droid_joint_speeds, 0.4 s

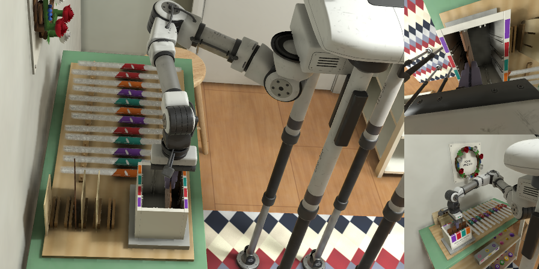R joints 26 101 -89 126 -80 84 10, 548 237 158, 0 0 -100, 100 -1 0, 2. Torso joints 642. Base. Camera 688 1304 1366, -13 -71 -69, -99 6 13

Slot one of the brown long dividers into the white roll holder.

[-0.01, -0.03, -0.06, -0.01, -0.05, -0.03, 0.00, 1.00, 0.000, 0.000, 0.000, 0.000]
